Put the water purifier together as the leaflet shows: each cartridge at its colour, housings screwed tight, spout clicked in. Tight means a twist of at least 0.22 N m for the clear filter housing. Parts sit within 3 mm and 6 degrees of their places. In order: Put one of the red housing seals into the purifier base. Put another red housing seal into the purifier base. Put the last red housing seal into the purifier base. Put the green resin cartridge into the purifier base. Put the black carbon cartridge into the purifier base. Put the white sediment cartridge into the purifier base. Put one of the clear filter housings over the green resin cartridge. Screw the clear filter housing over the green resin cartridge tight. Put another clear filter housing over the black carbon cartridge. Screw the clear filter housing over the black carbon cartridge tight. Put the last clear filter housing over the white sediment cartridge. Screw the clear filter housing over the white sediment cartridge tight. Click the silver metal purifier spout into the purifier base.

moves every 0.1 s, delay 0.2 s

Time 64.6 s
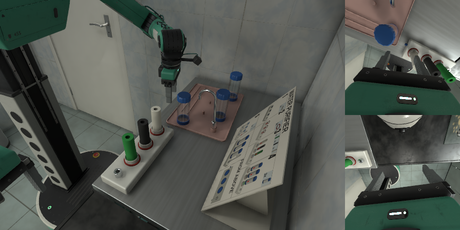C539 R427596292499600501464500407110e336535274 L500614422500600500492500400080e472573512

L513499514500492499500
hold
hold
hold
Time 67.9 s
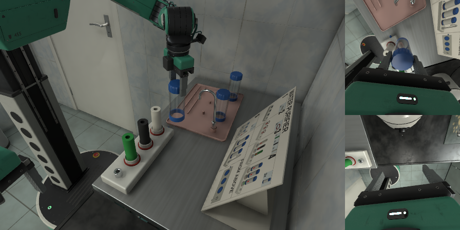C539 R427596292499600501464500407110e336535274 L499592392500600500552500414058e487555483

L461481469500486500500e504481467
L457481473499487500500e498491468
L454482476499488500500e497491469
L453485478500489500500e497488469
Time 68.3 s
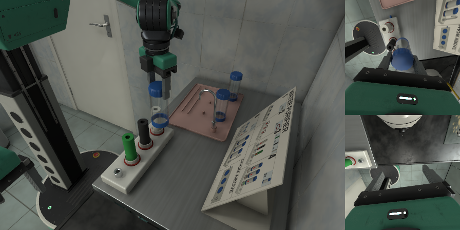C539 R427596292499600501464500407110e336535274 L483584378500600500568500427058e489547469

L454491480500490500500e494494469
L464505485500493500500
L477516491500496500500
L489513497
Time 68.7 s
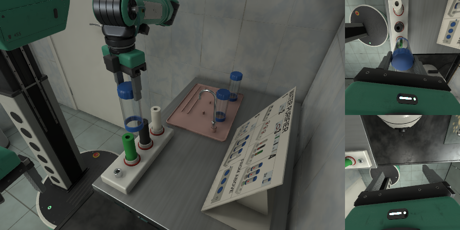C539 R427596292499600501464500407110e336535274 L464581368501600500578500437058e487545457

hold
hold
hold
L500509501500500501500
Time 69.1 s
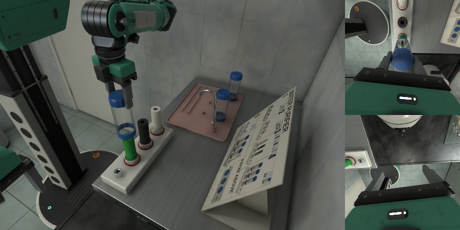C539 R427596292499600500464500407110e336535274 L462585367500600500579500439058e485548456

L500520502
L500530503
L501535503499499500500
L500539503e494515505
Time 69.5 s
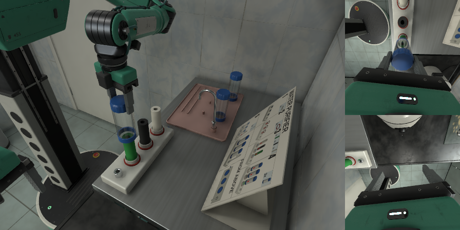C539 R427596292499600501464500407110e336535274 L462593367499600500579501439058e484552457

L499538502
L499531501
L499522501
L499511501
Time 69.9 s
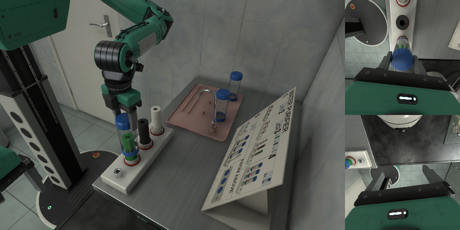C539 R427596292499600501464500407110e336535274 L462609367499600500579501439058e481558459

hold
hold
hold
L499499502
L499501502
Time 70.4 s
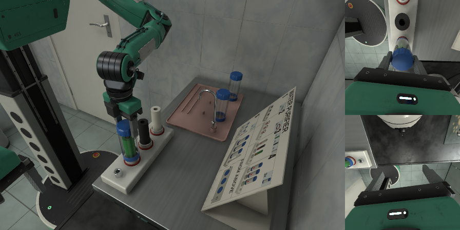C539 R427596292499600501464500407110e336535274 L462613367499600500579500439058e480560459

L499504502
L500506502
L500505501
hold
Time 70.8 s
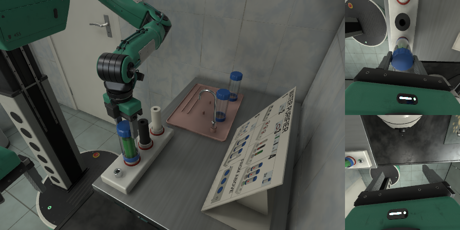C539 R427596292499600501464500407110e336535274 L462615367499600500579500439058e480561460

hold
L501500501
L501500501501504501500
L501500501500523501500e505490497
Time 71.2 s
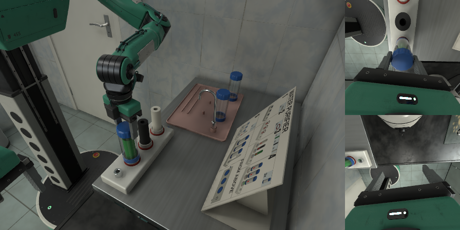C539 R427596292499600501464500407110e336535274 L462615367500600499579500439058e480561460

L501500502500544501500
L501500502500554501500
L501500502500555501500e508482495
L501500502500555500500
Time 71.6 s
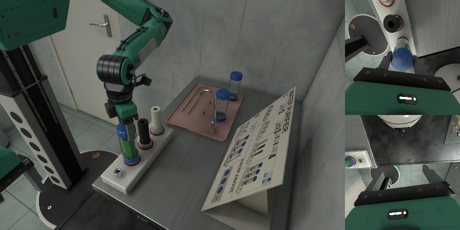C539 R427596292499600501464500407110e336535274 L462615367499600499536500407058e482556459

L501500502500556500500
L501500502499556500500e506484496
L501500503499556500500
L501500503499556501500
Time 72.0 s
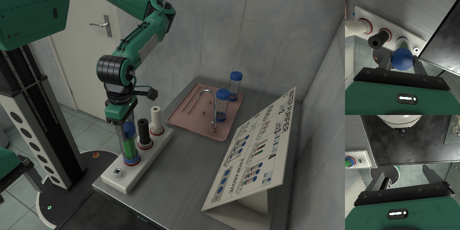C539 R427596292499600501464500407110e336535274 L462615367499600500456500410058e485549457

L501500503499556501500e505485497
L502500503499555501500
L502500503499555501500
L502500504498556501500e503489498
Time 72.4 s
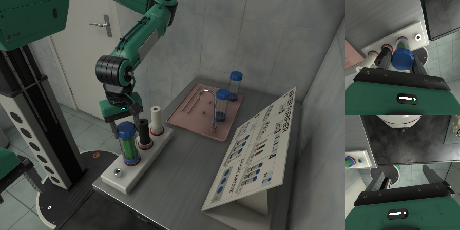C539 R427596292499600501464500407110e336535274 L461615367500600501404500473058e487542455

L503500504499556502500e504486499
L503500504499556502500e503488498
L503500504499555501500e502491498
L503500504499555501500e502491498
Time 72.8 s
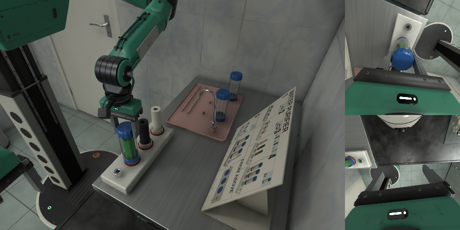C539 R427596292499600501464500407110e336535274 L461615367500600500415500553058e488537453

L504500504499556501500e502491498
L503500504499556501500e501492497
L504500503499555500500e501492498
L504500503499555500500e501492498
